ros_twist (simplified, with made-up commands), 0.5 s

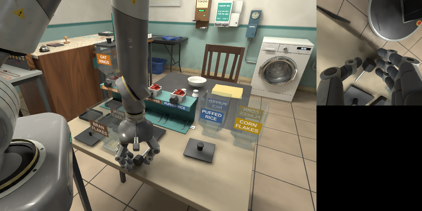R 346 151 37, -1 0 -100, -94 35 1, 38, tips 0 -31 176, 30 29 178, 0 29 178, -30 29 178. Base. Camera 224 -300 512, 35 80 -48, 91 -40 0

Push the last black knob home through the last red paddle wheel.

twist: {linear: {x: 0.000, y: 0.000, z: -0.019}, angular: {x: 0.00, y: 0.00, z: 0.00}}
gripper: {position: 0.033}
thumb: {thumb_x: 0.000, thumb_y: 0.006, thumb_z: 0.000}
index: {index_x: 0.000, index_y: -0.007, index_z: 0.000}
middle: {middle_x: 0.000, middle_y: -0.009, middle_z: 0.000}
ring: {ring_x: 0.000, ring_y: -0.009, ring_z: 0.000}
cmd_vel: {linear: {x: 0.000, y: 0.000}, angular: {z: 0.000}}
